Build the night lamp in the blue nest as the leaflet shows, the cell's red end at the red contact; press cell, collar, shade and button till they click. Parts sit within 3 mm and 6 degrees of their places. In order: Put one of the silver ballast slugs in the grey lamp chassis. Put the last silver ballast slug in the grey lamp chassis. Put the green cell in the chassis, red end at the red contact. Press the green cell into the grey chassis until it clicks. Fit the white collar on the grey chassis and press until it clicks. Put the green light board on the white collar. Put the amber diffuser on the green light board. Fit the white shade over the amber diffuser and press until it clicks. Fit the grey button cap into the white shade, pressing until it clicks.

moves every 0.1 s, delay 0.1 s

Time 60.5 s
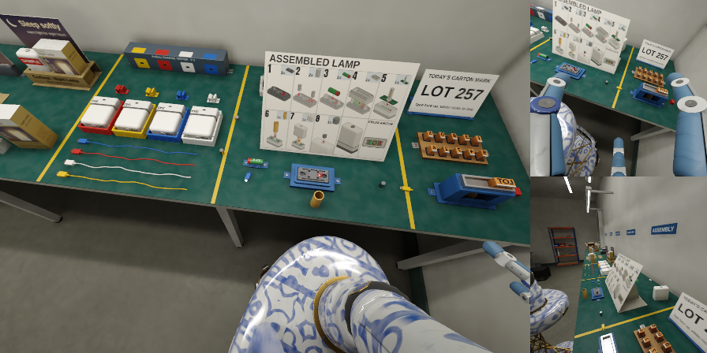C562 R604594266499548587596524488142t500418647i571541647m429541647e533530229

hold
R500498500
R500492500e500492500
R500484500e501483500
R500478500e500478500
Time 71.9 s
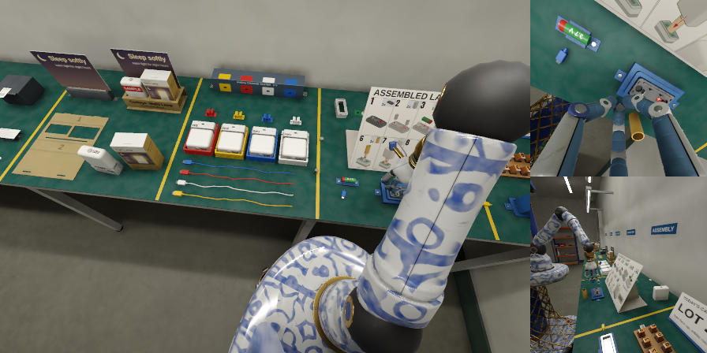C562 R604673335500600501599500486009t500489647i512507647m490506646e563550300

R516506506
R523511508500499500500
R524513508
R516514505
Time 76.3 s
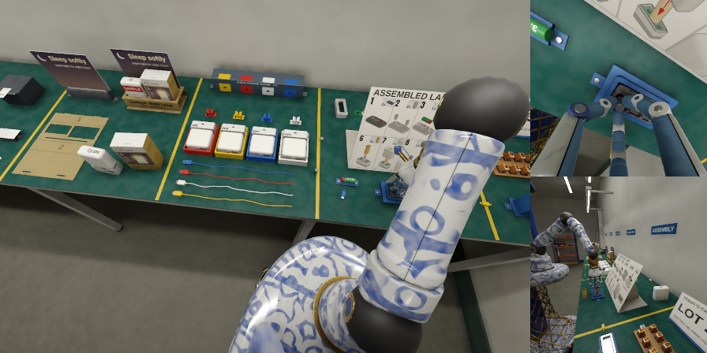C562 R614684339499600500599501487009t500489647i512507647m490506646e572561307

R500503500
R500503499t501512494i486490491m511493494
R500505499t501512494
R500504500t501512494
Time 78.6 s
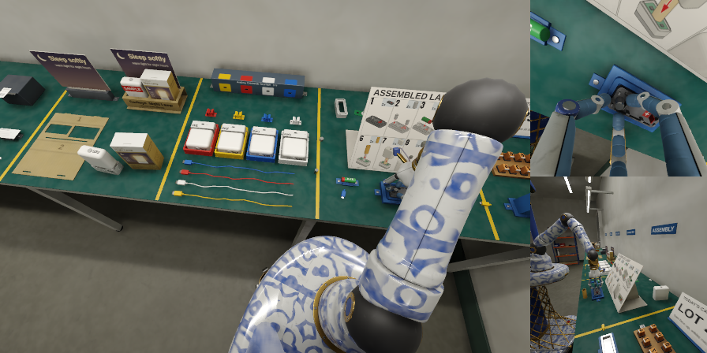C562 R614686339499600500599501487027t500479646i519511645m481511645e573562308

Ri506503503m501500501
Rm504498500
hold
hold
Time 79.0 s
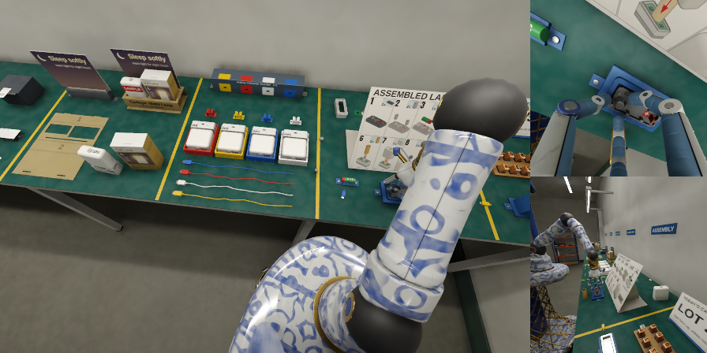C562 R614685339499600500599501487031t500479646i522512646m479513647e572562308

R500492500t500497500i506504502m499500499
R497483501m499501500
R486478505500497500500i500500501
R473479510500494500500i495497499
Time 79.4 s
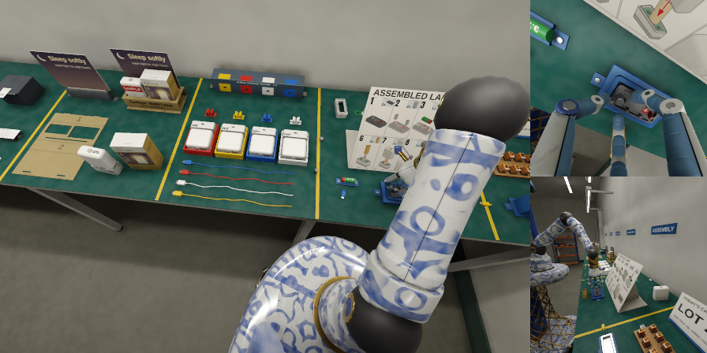C562 R614682339499600500599501487035t500477647i526515648m480511646e571560307

R459485515500491500500
R448491519500488500500i495497499
R443496520500486500500
R442498521500485500500
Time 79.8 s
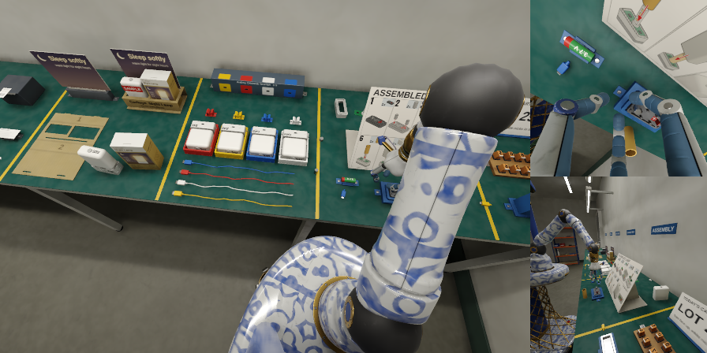C562 R601676344499600500600501497033t500476647i522513647m480512647e560554305

R442500520500485500500
R443500520500485500500
R443501520500485500500
R445503520500486500500
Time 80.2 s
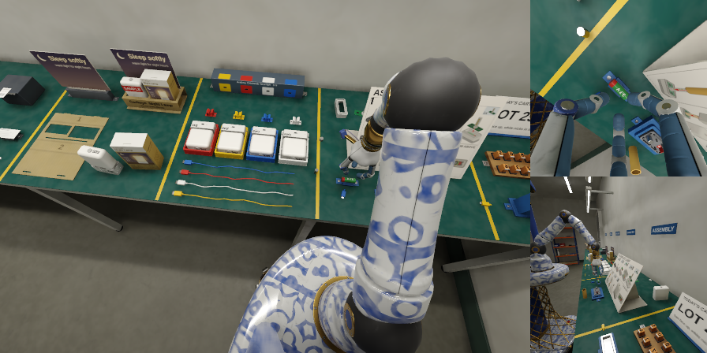C562 R573675353500600500597500522031t500476647i520512647m480512647e548553305

R452505517500489500500
R461508514500491501500
R476510509500494501500
R488511504
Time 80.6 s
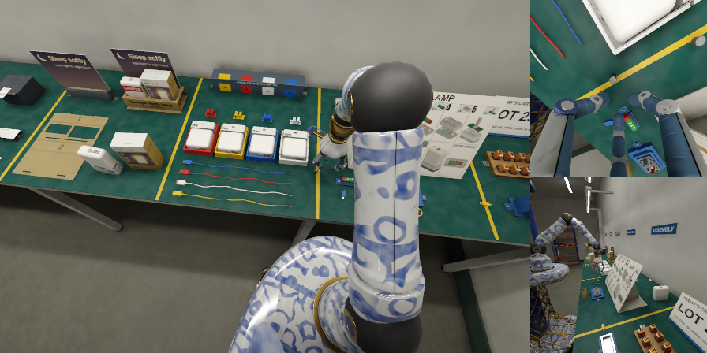C562 R552677361500600499592500539031t500476647i520512647m480512647e538556307

R496507501501499500500
hold
R500500500
hold
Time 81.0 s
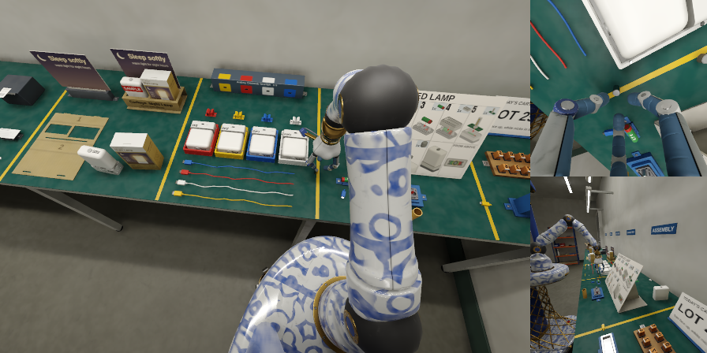C562 R549680362500600500591500541031t500476647i520512647m480512647e536558309

hold
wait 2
R499505499t500501500i498499499m501499499
R498511498t500504499i494496498m506496498
R498516498t500502500i498499500m502498500
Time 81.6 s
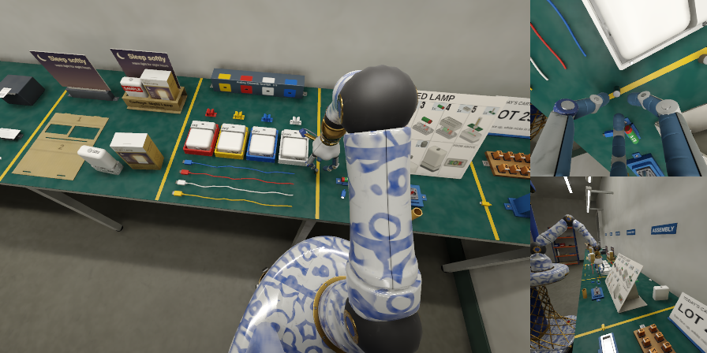C562 R548682362500600500591500541030t500476646i520511647m480512646e536558309

R498519499t500502499i497498499m503498499
R499517499t500506498i493496497m507496497
R500512500t500501501i501501501m499501501
R500506500
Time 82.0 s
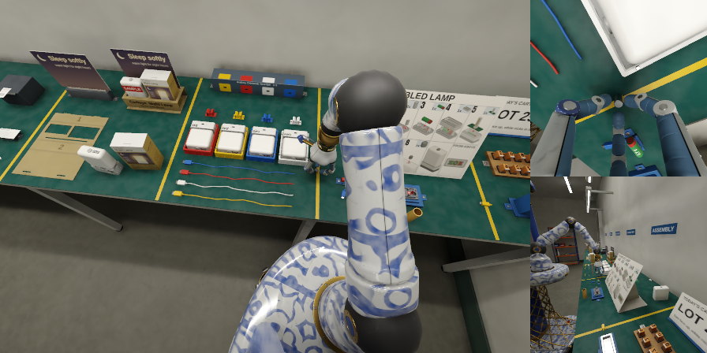C562 R548689361500600500591500541018t500481645i514508645m486508645e536562312

R500502500i505503502
Rt500499500
hold
hold
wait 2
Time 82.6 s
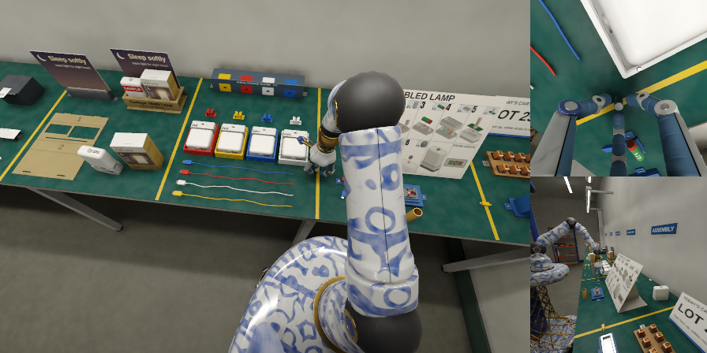C562 R548690361500600500591500541026t500479646i518511647m482510647e536564313

Rt500505500i496497500m505497500
hold
Rt500505500i495497500
Rt500505500i495498500m505497500
Rt500505500i495498500m505497500
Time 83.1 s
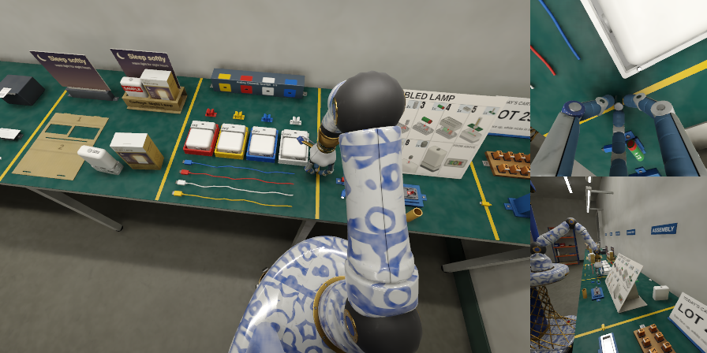C562 R548690361500600500591500541016t500485646i514508647m487508647e536564313

Rt500505500i495497500m505497500
Rt500501500i498498499m502498499
Rt500505497i493496495m507496495
Rt500509495i488493492m512493492
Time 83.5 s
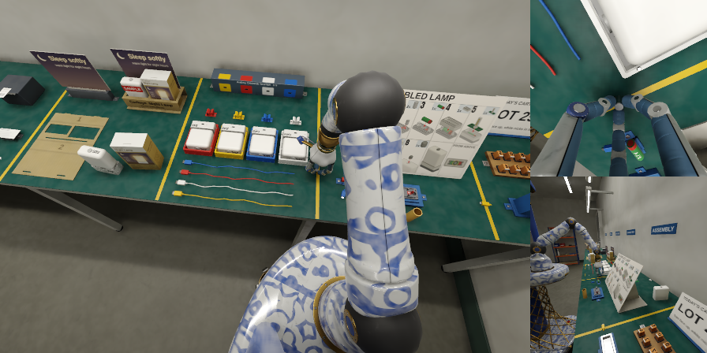C562 R548690361500600500591500541011t500487647i512507648m489506648e536563313

Rt500511494i486492491m515492491
Rm514492492
hold
Rm513492492
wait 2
R501489500
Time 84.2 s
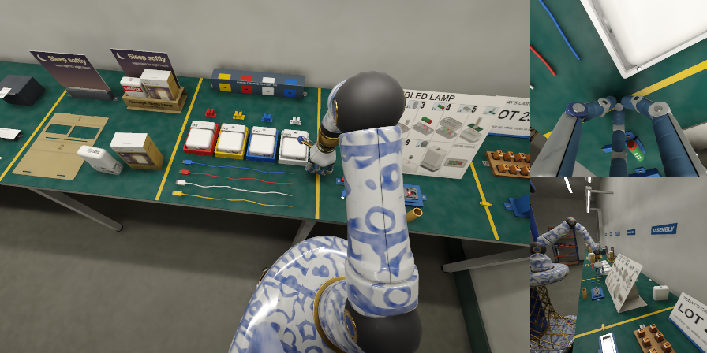C562 R548690361500600500591500541009t500488646i511507646m490506646e536564313

R504478499
R516474495500498500500
R531476491500495500500
R547482487499493501500
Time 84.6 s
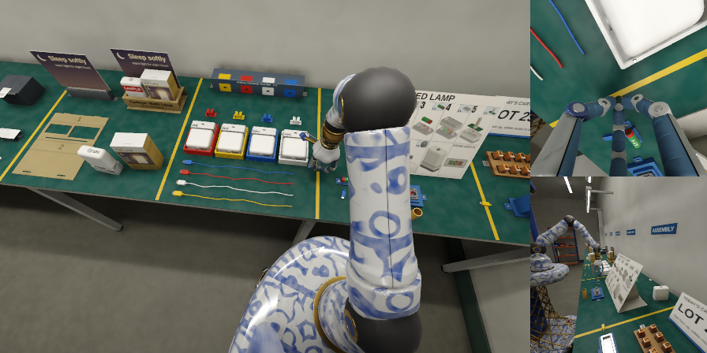C562 R551683360500600500591500542009t500488646i511507646m490506646e538559310

R556487483499491501500
R562491481499490500500
R563493482500489500500
R561494482500489501500
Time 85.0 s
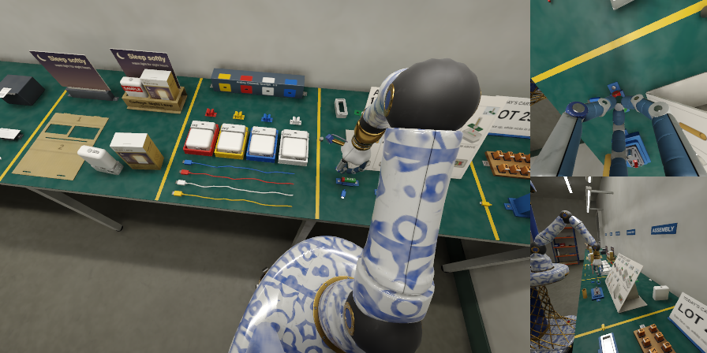C562 R573677354500600500585500553009t500488646i511507646m490506646e552553305

R561494482500488500500
R563494482500488500500
R561495482499489500500
R561497482500490500500e532508493
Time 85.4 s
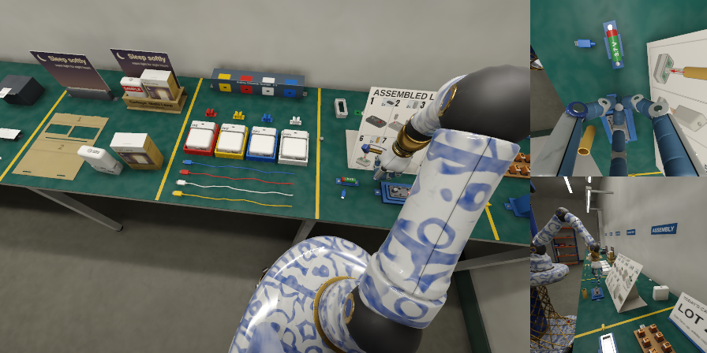C562 R600674346499600500574501567009t500488646i511507646m490506646e569553301

R559499483500490500500
R553505484500491500500
R543510487500493500500
R526514492
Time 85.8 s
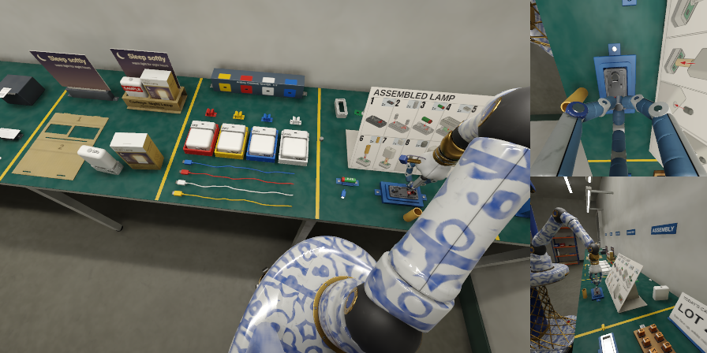C562 R625674339498600499563502577009t500488646i511507646m490506646e583557298

R511514497
R503509499500499499500
R501503500
hold
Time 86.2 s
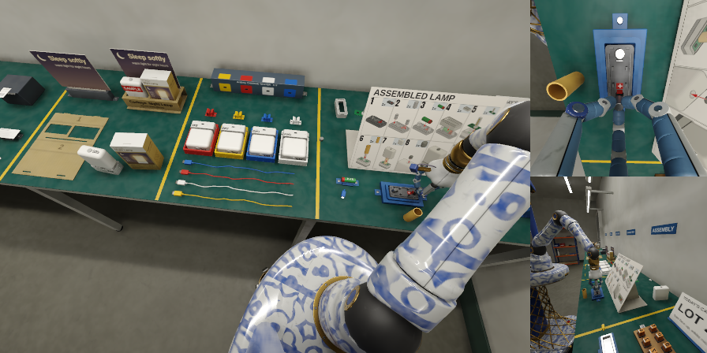C562 R632680337499600499561502580009t500488646i511507646m490506646e588562299

hold
hold
Rt500511494i488492493
hold
hold
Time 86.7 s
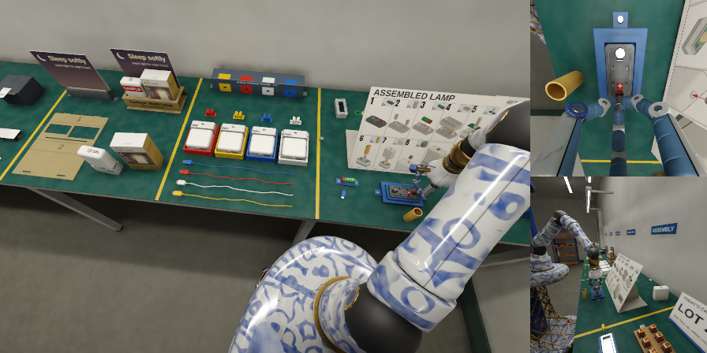C562 R632680337499600499560501580009t500488646i511507646m490506646e588562299

R500501500
R500503500499500500500
R501504501
R501505501
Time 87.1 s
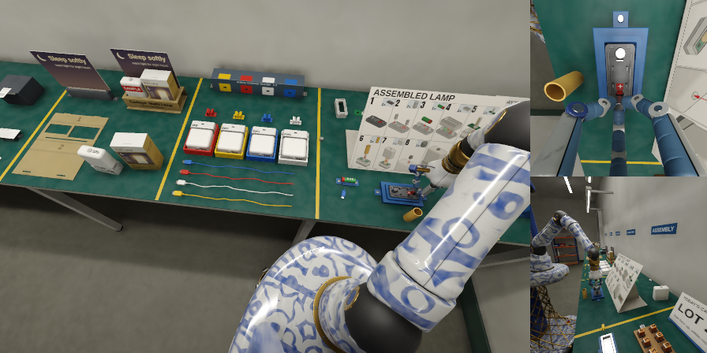C562 R632681337499600498560502580009t500488646i511506646m490506646e588562299

R500505500
R500504499
R500504500
R500505500
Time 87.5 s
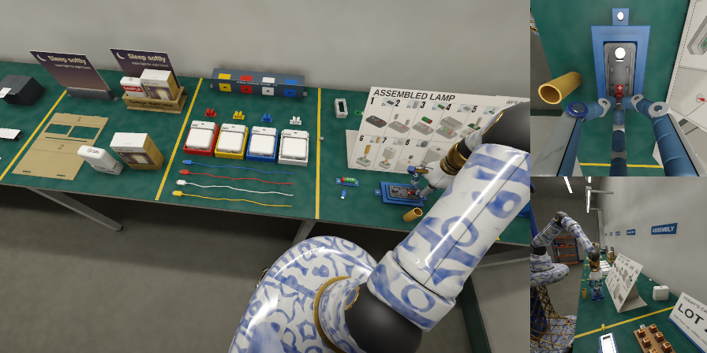C562 R633683337499600498560502580009t500488646i511506646m490506646e589564300

R500505500
R500505500
R500505500
R500505500
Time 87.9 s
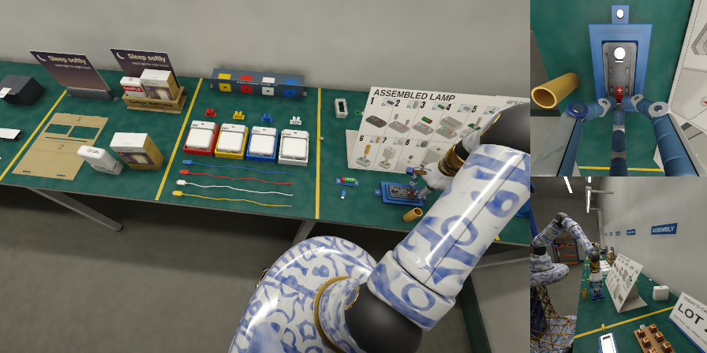C562 R633685337499600498560502580009t500488646i511506646m490506646e590565301

R500504500
hold
R500500500
hold
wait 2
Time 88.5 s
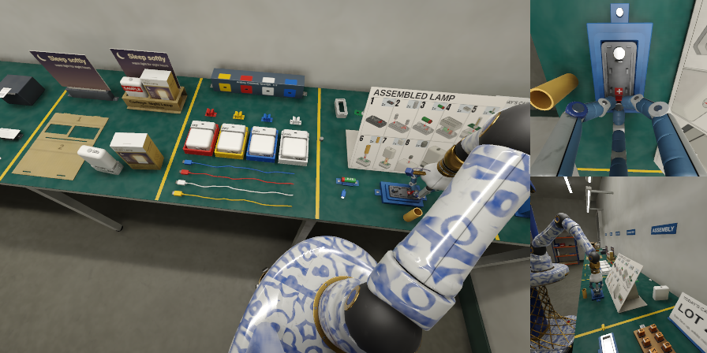C562 R633686337499600498560502580009t500488646i511506646m490506646e590566301

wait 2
Rt500508496i491495495m509493494
Rt500503499i497498499m503498499
Rt500499500i501500500m499500500
Ri501501500m499501500
Rt500498500i502501500m499501500
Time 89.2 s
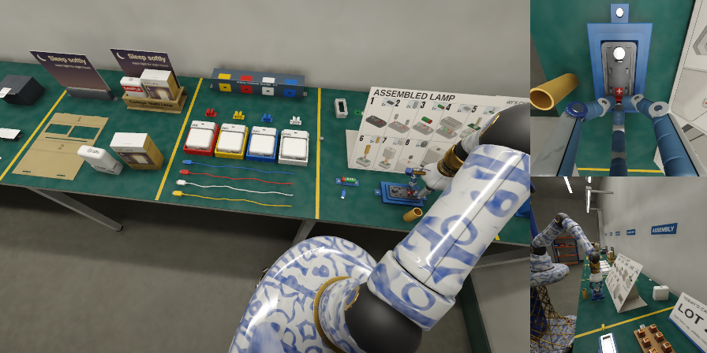C562 R633686337499600498560502580011t500487646i512507646m488507647e590566301

Rt500497500i503501500m498501499
Rt500493500i506503500m494503499
Rt500491501i507505501
Rt500490501i508506501m495503500
